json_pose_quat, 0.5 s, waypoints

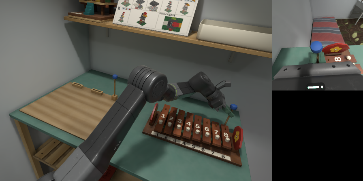R 698 -468 139, 4 -81 -58, -100 -5 0, 7. Base. Camera -81 -255 606, 80 30 -51, 40 -91 9
{"arm": {"position": [0.698, -0.468, 0.139], "rotation": [0.315, 0.643, -0.613, 0.334], "gripper": 0.007}, "base": [0.000, 0.000, 0.000]}

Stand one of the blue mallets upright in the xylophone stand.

{"arm": {"rotation": [0.315, 0.644, -0.613, 0.333], "gripper": 0.023}}
